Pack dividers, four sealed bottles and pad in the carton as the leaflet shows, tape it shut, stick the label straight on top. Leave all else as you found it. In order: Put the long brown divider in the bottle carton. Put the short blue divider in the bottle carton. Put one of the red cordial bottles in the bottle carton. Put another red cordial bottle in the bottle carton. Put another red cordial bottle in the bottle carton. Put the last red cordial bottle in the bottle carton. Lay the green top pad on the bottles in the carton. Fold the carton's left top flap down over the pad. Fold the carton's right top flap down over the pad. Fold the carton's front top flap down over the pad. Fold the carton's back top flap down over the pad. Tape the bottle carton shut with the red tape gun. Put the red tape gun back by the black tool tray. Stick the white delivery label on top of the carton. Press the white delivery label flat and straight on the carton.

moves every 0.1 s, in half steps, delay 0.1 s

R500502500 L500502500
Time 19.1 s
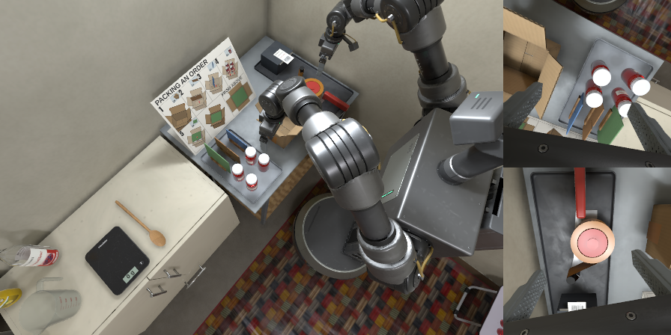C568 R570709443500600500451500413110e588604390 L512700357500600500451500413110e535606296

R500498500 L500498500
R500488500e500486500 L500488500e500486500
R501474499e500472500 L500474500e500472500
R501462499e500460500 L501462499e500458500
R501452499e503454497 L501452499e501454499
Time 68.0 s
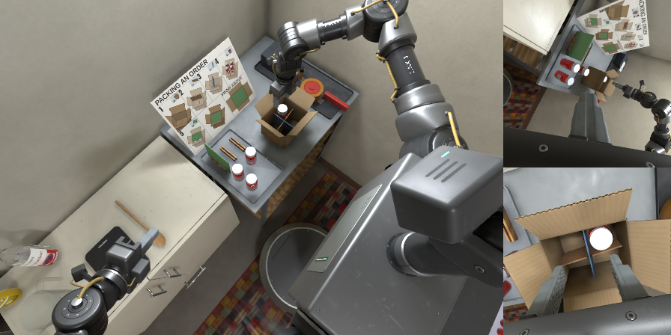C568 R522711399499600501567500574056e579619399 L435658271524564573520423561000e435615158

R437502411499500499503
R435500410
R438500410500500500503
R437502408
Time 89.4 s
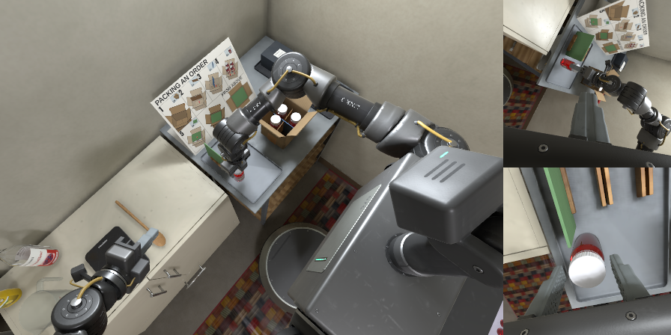C568 R479738339500600500567500575052e523637367 L435658271524564573520423561000e435615158

R500502500500500500493
hold
R501502501500500500493
hold
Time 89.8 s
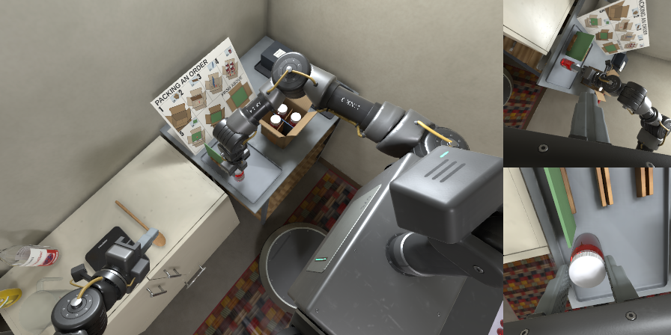C568 R479738339500600500567500575042e523637367 L435658271524564573520423561000e435615158

R501502501500500500493
R500502500
R500502500500500500493
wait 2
R500468500
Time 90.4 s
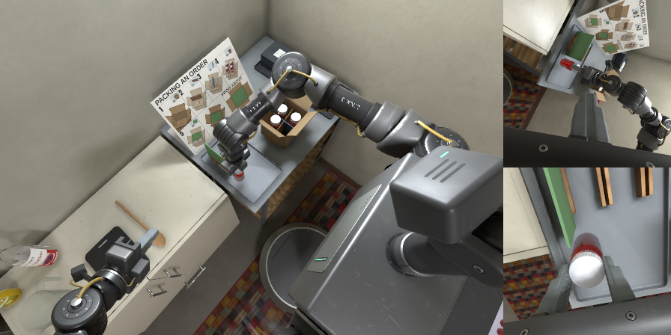C568 R479738339500600500567500575040e523637367 L435658271524564573520423561000e435615158

R500432500e507446507
R500402500e511424509
R501392499e513416505
R501388499
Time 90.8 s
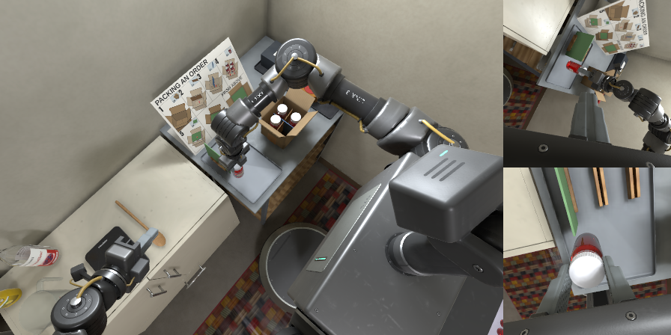C568 R479720339500600500567500575040e525624368 L435658271524564573520423561000e435614158

R501388501
R503388503
R510394507e530412497
R534416528e549414512
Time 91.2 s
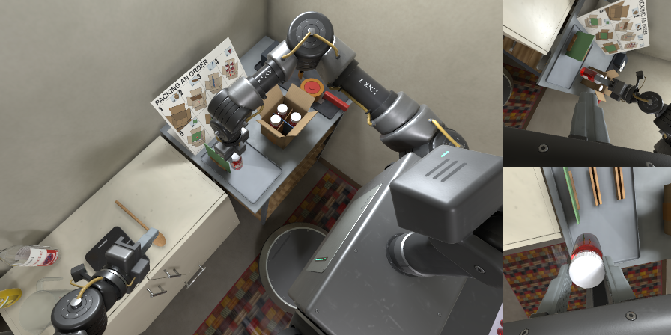C568 R479700340500600500567500575040e528611368 L435658271524564573520423561000e435614158

R559442552
R578470567
R585492577
R586502578
